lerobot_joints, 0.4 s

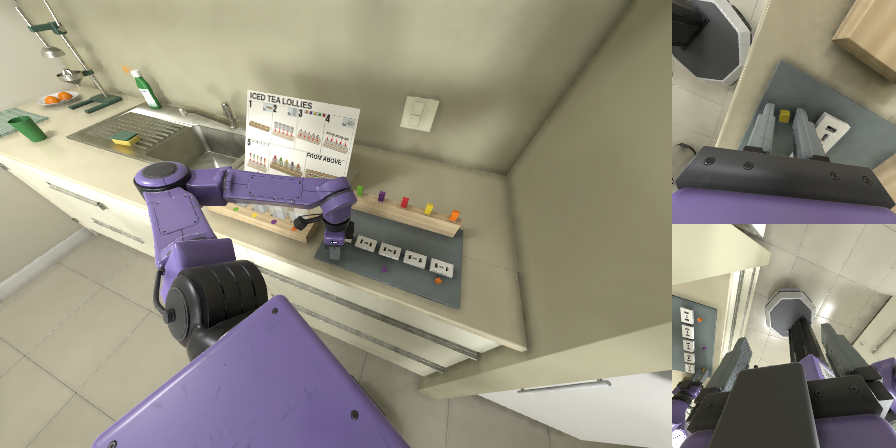R joints 150 63 74 120 79 139 -138, 327 -233 319, 0 0 -100, -57 -82 0, 94. L joints 142 90 31 137 53 103 147, 348 314 26, 0 0 -100, 75 67 0, 26. Torso joints 755. Head 46 50. Camera 103 56 567, 44 47 -77, 72 -69 0
{"right_j1.pos": 149.9, "right_j2.pos": 63.4, "right_j3.pos": 73.7, "right_j4.pos": 120.3, "right_j5.pos": 79.0, "right_j6.pos": 139.5, "right_j7.pos": -138.2, "right_grip.pos": 100, "left_j1.pos": 141.5, "left_j2.pos": 90.2, "left_j3.pos": 31.1, "left_j4.pos": 136.6, "left_j5.pos": 52.6, "left_j6.pos": 102.7, "left_j7.pos": 146.6, "left_grip.pos": 28, "t1.pos": 755.3, "pan.pos": 46.4, "tilt.pos": 50.0}

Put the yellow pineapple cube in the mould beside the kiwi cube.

{"right_j1.pos": 149.9, "right_j2.pos": 63.3, "right_j3.pos": 73.7, "right_j4.pos": 120.3, "right_j5.pos": 79.0, "right_j6.pos": 139.5, "right_j7.pos": -138.2, "right_grip.pos": 100, "left_j1.pos": 141.2, "left_j2.pos": 90.0, "left_j3.pos": 30.8, "left_j4.pos": 136.5, "left_j5.pos": 52.6, "left_j6.pos": 101.9, "left_j7.pos": 147.4, "left_grip.pos": 10, "t1.pos": 755.3, "pan.pos": 46.3, "tilt.pos": 50.0}
